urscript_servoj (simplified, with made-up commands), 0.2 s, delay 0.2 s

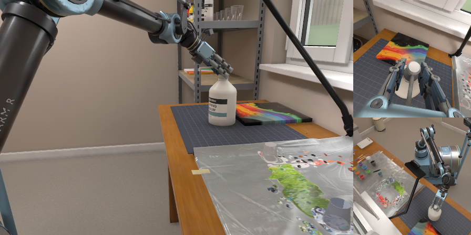R joints -104 37 99 -42 58 59, 164 971 233, 42 65 -64, 84 -55 0, 40. Camera 644 48 353, -59 75 -30, 79 62 -2
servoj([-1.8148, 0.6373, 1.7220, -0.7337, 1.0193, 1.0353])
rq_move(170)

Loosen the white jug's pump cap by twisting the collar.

servoj([-1.7717, 0.5850, 1.7753, -0.5771, 0.8574, 0.7736])
rq_move(190)
